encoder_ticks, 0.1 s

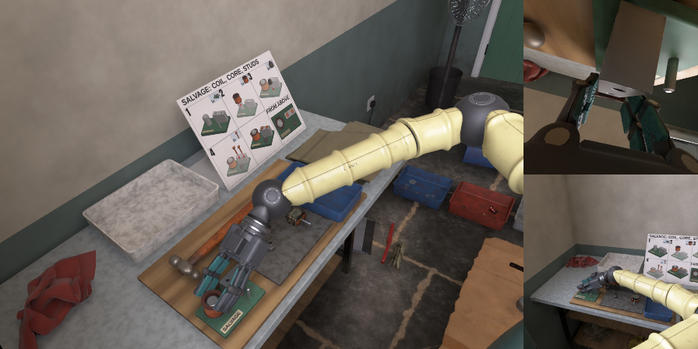R joints 92 22 78 107 141 36 -65, 551 262 67, -40 77 -50, -89 -47 0, 45. Torso joints 525. Camera 100 297 718, 74 -26 -62, -39 -92 -8
3090,2294,2936,3262,3657,2453,1305,45,525

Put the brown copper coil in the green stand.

3081,2294,2933,3260,3650,2450,1300,35,525
